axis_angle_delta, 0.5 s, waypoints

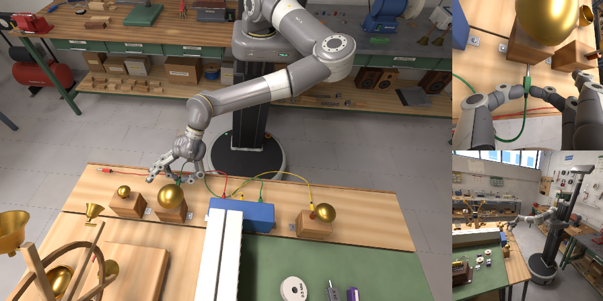R 620 -268 64, 53 -32 -78, -1 -93 37, 8, tips 0 -18 158, 30 95 176, 0 13 160, -30 99 175. Base. Camera 999 -61 760, -60 -6 -80, -8 100 -1

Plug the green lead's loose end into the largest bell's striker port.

position: 1.0 -0.2 0.1; gripper: 0.0; thumb: 0.0 1.2 -0.7; index: 0.0 0.0 0.0; middle: 0.0 -2.0 -1.2; ring: 0.0 0.0 0.0
base: 0.0 0.0 0.0
